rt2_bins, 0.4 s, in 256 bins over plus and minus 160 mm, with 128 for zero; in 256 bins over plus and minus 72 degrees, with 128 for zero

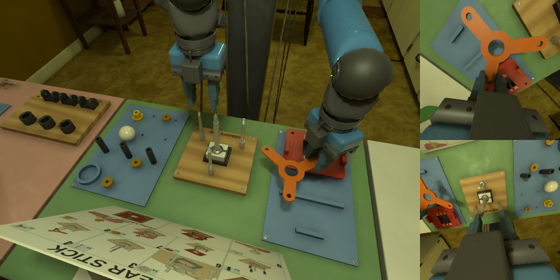R 378 -18 221, 0 1 -100, 0 -100 -1, 40. L 392 245 111, 1 1 -100, -80 -60 -1, 23. Base. Camera 738 123 558, -59 -22 -77, -28 96 -6

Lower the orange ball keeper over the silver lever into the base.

0 147 71 104 128 128 127 169 97 77 186 128 128 128 218 128 128 128
